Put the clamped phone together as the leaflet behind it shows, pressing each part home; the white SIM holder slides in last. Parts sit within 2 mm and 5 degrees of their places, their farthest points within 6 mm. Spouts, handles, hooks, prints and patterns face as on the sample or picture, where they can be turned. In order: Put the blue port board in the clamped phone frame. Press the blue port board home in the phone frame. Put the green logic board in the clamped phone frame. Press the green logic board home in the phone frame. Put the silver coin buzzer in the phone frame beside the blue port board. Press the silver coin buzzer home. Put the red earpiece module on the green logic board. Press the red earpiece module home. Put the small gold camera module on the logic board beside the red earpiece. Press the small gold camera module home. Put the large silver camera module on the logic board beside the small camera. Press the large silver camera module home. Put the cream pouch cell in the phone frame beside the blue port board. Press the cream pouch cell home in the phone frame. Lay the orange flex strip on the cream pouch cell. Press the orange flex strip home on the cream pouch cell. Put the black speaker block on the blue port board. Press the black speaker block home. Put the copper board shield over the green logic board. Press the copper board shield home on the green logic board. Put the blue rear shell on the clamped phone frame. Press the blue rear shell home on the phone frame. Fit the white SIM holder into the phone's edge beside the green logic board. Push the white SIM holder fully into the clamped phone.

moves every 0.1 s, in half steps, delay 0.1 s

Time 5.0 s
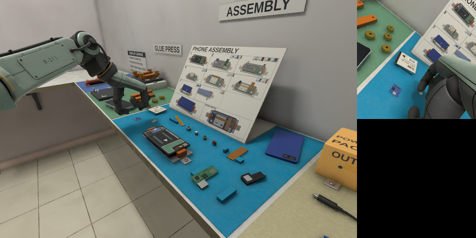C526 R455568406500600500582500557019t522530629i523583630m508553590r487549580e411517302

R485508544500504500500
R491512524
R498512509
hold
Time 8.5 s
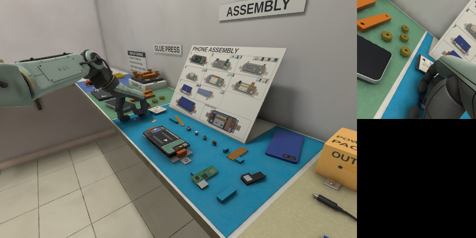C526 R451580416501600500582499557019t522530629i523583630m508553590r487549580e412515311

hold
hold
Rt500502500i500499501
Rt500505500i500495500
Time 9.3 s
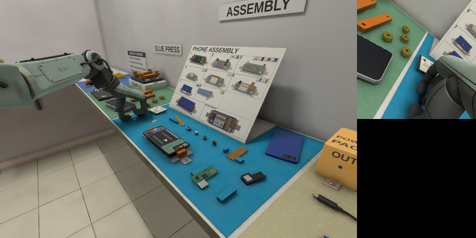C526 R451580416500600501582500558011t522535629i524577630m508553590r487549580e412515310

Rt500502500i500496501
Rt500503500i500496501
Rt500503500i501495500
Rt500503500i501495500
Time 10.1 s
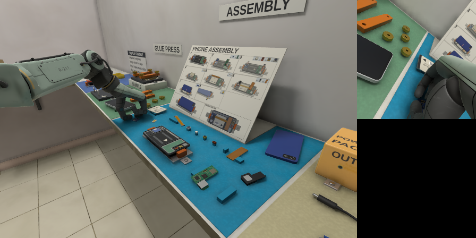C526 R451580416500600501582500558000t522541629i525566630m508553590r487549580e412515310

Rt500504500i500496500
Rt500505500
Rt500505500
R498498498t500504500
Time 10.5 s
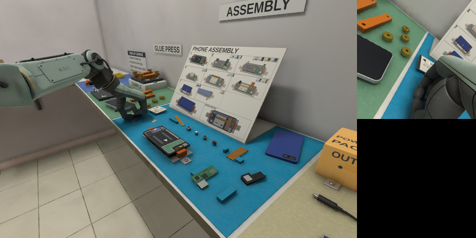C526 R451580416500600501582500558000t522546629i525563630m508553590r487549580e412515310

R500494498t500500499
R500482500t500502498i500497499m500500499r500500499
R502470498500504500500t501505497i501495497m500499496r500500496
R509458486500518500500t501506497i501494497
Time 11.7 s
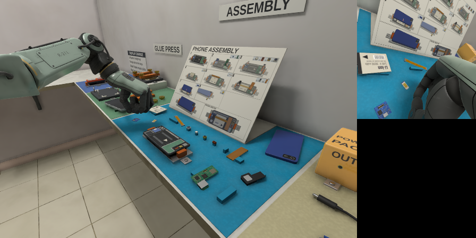C526 R462569398500600501599501485000t522547628i525562630m508553580r487550571e413514314

R530500457498556498500m500500502
R529500455498558500500
R530500457498556500500r500500501
R528500457498554500500
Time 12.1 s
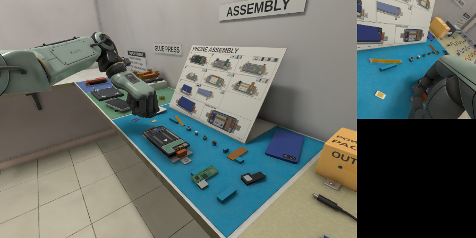C526 R469569389500600501584501445000t522547628i525563631m508553582r487549572e416512319

R526500460498552500500
R523506464498544500500
R519510474498534500500
R511512485498520500500
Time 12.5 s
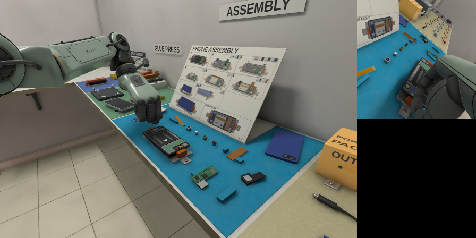C526 R474570381500600500561501421000t522547628i525563631m508553582r487550573e421511322

R505512493500508500500
hold
hold
hold
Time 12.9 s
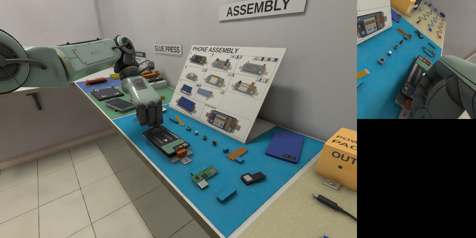C526 R474572380500600501558501418000t522547628i525563631m508553582r487550573e421510323

R497492505500494500500t500499500i500501500m500500501r500500501
R492482510500484500500t500493501i499509500m500500503r500499503
R486484519500466498500t500485501i498518500m500498505r500499506
R480490529500450498500t500483502i497519500m500498505r500499506
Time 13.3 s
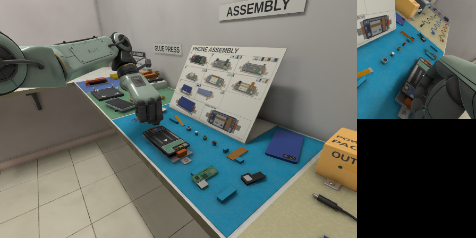C526 R473569383500600500569500427003t522540629i524572631m508552585r487549576e419511321

R474496534500444500500i498512500m500499504
R474500534500442500500t500495499m500502503
R476502534500442500500i500501500
R476502534500442500500t500501499
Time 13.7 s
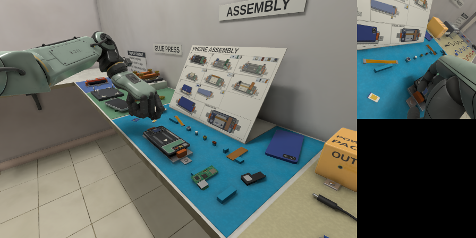C526 R467569390500600499593500464020t522529629i522584631m508552589r487548580e414514315

R474502534502442500500
R474502534502442500500
R476500534502444502500
R476500534502442502500
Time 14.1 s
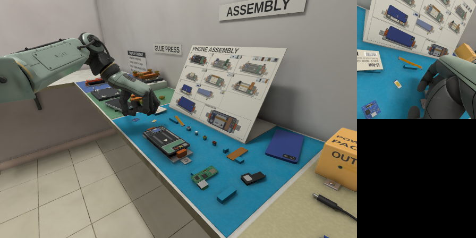C526 R462569398500600499600500508020t522529629i523584631m508553590r487548580e412516308

R474502534502442500500
R474502534502442500500
R474502534500442502500
R476502534500442502500
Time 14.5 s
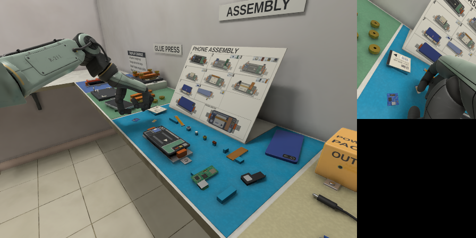C526 R456569406500600499586500550020t522529629i523584631m508553590r487548580e411517304

R476502534502444502500
R478506533502446502500
R481512528502454502500
R486518521502464502500
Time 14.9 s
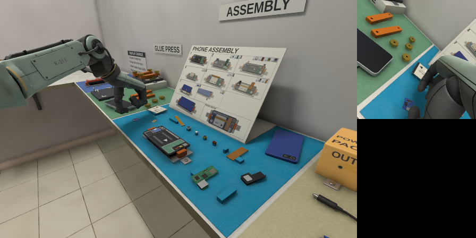C526 R451571413501600499559500580020t522530629i523584631m508553590r487548580e412517304

R492520512502480502500
R497516505500492502500
R500508500
hold
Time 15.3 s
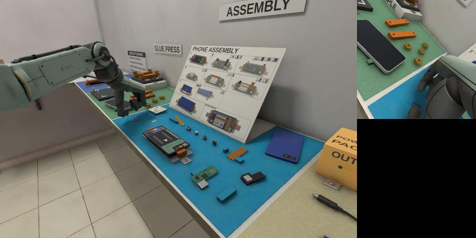C526 R450574414500600499551500586020t522530629i523584631m508553590r487548580e413516304

hold
hold
R502486498i500499500
R505476495500502500500t500502499i500497499m500500499r500500498
R516488488500504500500t500501500i500498500m500499500r500501500
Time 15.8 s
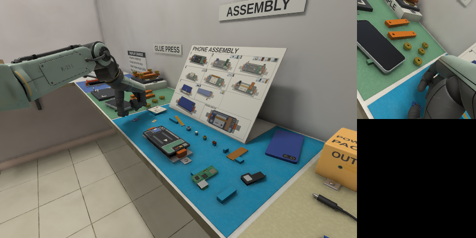C526 R450572414500600500551500586019t522530629i523583631m508553589r487548580e413516304

R523506483500506500500i500499500r500501500
R518516486t501503499i501497499m500500498r500500499
R507516494t500501500i500500499m500501500r500499500
R500510500i500501500m500500501
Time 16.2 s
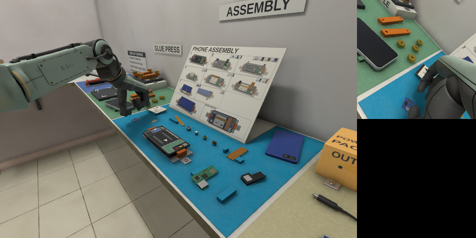C526 R454573411500600500554500584015t522532628i523580630m508552588r487549579e413517302

Rt500499501r500500501
R500500500
hold
hold
R500506500
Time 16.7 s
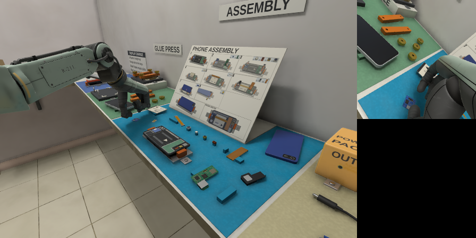C526 R454574411500600500554500584016t522531629i523582630m508552590r487548580e413517302

R500514500
R500520500
R500524500
R500522500
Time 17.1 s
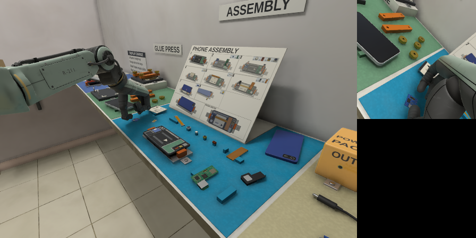C526 R454578411500600500554500584016t522531629i523582630m508552590r487548580e413517303

R500516500
R500508500
hold
hold
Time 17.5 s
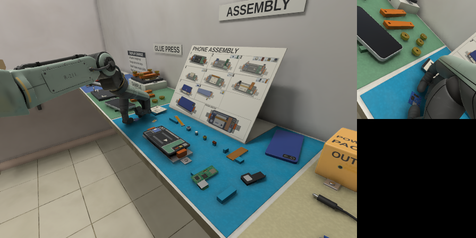C526 R454580411500600500554500584016t522531629i523582630m508552590r487548580e413517303

Rt500504500i500497501
Rt500505500i500496501
Ri500496501
Ri501495501
Rt500501500i501495500
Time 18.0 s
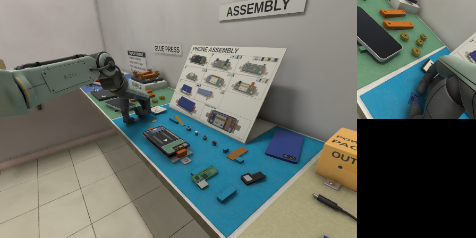C526 R454580412500600500554500584010t522536629i523578630m508552590r487548580e413517303

Rt500501500i501495500
Rt500499499i500499499
Rt500501498i500498498m500500498r500500498
Rt500504498i500496498m500499496r500500496
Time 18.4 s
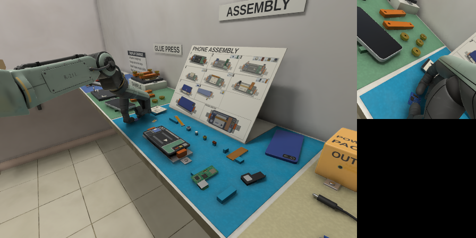C526 R454580411500600500554500584009t522535629i524575630m508552590r487548580e413517303

Rt501505498
R500500500t501505498i501494499m500500496r500500496
R500496500m500500496r500500497
R500486500t500506498m500500496r500500497
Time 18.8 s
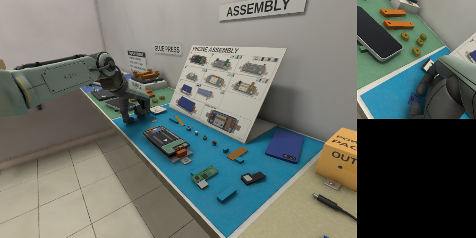C526 R454580411500600500554500584009t523536628i524575630m508552585r487548575e413517303

R500474498m500500496r500501497
R504462491500512500500
R514452481500532500500i501494497m500500496r500501497
R521458473500546500500
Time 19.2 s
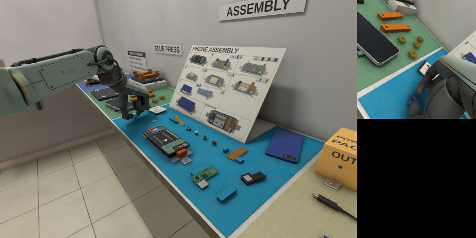C526 R455574410500600500560500580009t522536629i524575631m508552580r487549571e412517301

R522478467500556500500m500501497r500501497
R523494464500560500500
R525500464498560500500
R526500466498560498500m500502499r500501499
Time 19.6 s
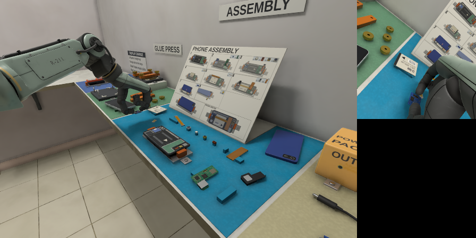C526 R460569402499600501587500548009t522536629i524575631m508553577r487550568e411517301

R526500466498560498500
R525500464498560500500
R525500464498560500500
R527500464498562498500
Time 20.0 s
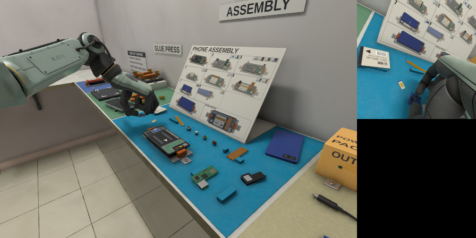C526 R465569395499600501600501505010t522536629i524575631m508554576r487551567e412516306

R527500464498562498500
R525500464498560500500
R525500464498560500500
R525500464498560500500
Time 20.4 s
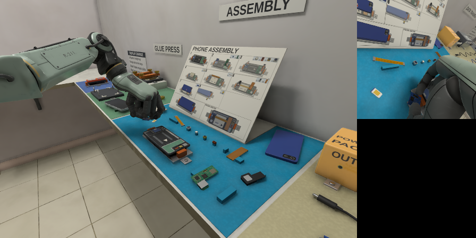C526 R471569387500600501591500460010t522536629i524575631m508554576r487551567e416514313

R525500464498560500500
R524502466498556500500
R521506473498548500500
R514510481498534500500
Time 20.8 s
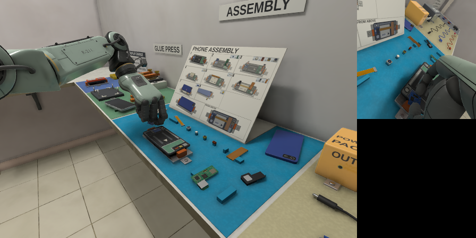C526 R476570379500600501566500425010t522536629i524575631m508554576r487551567e421512320

R508514488498518500500
R503510495
hold
R500500500500500500500
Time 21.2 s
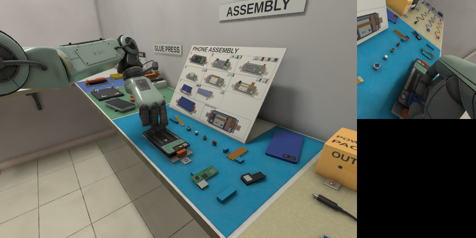C526 R477572377500600500556500417010t522536629i524575631m508554576r487551567e422511321

hold
hold
R500504500500504500500
R500506500500506500500
R502508500500506500500
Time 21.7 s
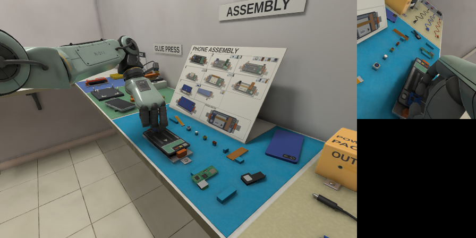C526 R477573377500600500554500416010t522536629i524575631m508554576r487551567e422510322

R502510500
R500506500502502500500
hold
R500502500500500500500
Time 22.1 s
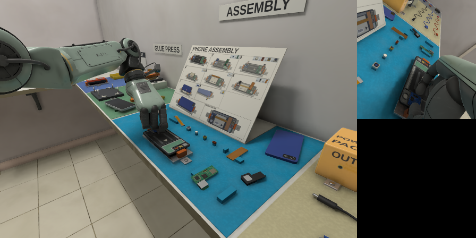C526 R478574377500600500552500415010t522535629i524575630m508554576r487551567e423510322

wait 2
Rt501504498i501496498
R500500500t500501499i500499499
R498498500t500499500i500501500
R498496502
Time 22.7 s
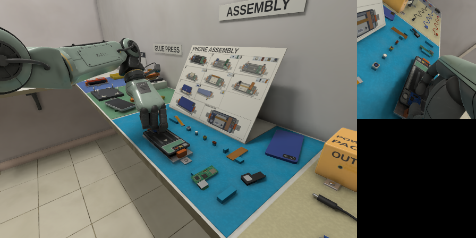C526 R478574377500600500552500415010t523535629i524575630m508554576r487551567e423510322

R498492502t500498500i500501500
R500488502t500496500i499505500m500499505r500498504
R500490500t500498500m500498509r500497507
Rm500498509r500497508
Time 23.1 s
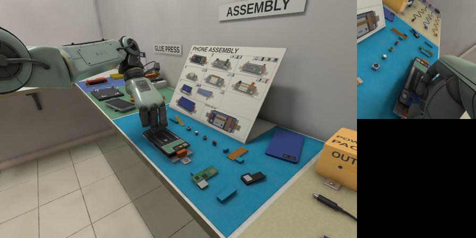C526 R477572377500600500552500415015t522532629i523578630m508554579r487550570e423510323

Rm500500507r500499507
Rm500500505r500500505
Rt500502500i500498500m500500504r500500504
Rt500505500i501495500r500500502
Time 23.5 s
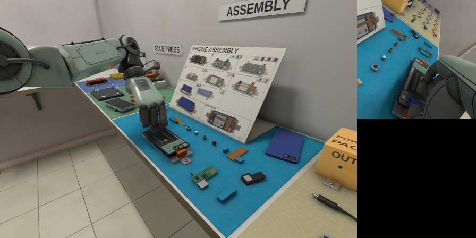C526 R477572377500600500552500415015t522532629i523580630m508552588r487548578e423510322

R498502500
Ri501495500
R500500500t500502500i500495500
Ri500495500
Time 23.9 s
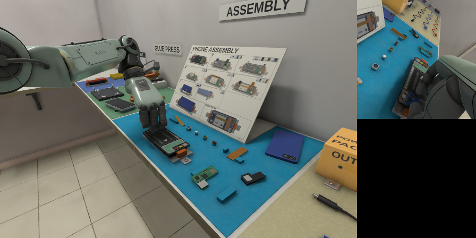C526 R477572377500600500552500415007t522537629i524574630m508552590r487548580e423510323

Rt500502499i500495500
Rt500503499i501495500
Rt500503500i501495500
Rt500503500i501495500
